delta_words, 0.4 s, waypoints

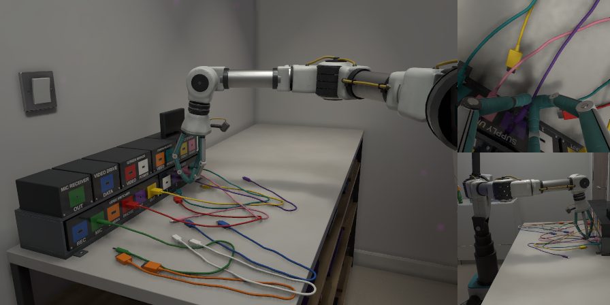R -119 350 1039, -16 98 7, -34 1 -94, 0, tips 0 -10 199, 3 2 199, -5 3 198. Base. Camera 393, 0 25 97, 100 1 0

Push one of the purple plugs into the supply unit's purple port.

R left 5 up 3 away 3 tipaway 0 open 15t500516494i479487489m518489491 B500500500
